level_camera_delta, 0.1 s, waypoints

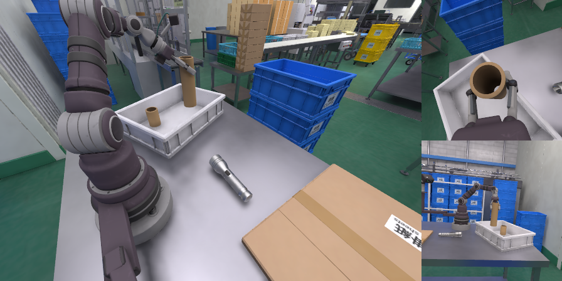R -78 150 571, 66 65 38, 50 -1 -86, 45. Camera 1197, 0 64 77, 100 0 0

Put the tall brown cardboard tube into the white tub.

R490532518500488500492
